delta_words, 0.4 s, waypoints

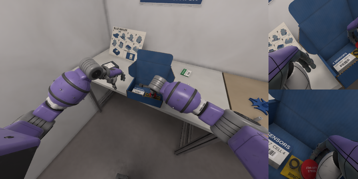R 136 491 410, 0 100 0, 37 0 93, 46, tips 14 16 124, 25 77 126, 7 76 126, -10 43 56. L -94 383 410, 7 99 12, -48 14 -87, 63, tips 15 -7 124, 24 -86 125, 6 -85 126, -10 -40 66. Base. Head 12 47. Camera 1381, 0 73 68, 100 0 0

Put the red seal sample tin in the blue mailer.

R near 1 open 7t500496500i500504500m500505500r500500500 L right 0 open 1t500500500i500500500m500500500r500500500 B500500500
